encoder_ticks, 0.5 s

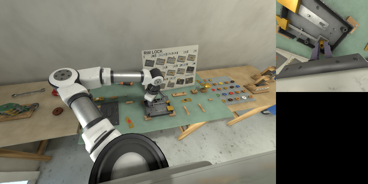R joints -40 100 93 131 84 81 45, 568 -157 33, 0 0 -100, -70 71 0, 15. Torso joints 613. Base. Head -10 50. Camera 246 -13 550, 63 -11 -77, -17 -99 0
1594,3191,3101,3537,3000,2972,2560,15,613,0,0,2048,1935,2616

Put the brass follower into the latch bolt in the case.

1594,3191,3101,3537,3000,2972,2560,30,613,0,0,2048,1935,2616
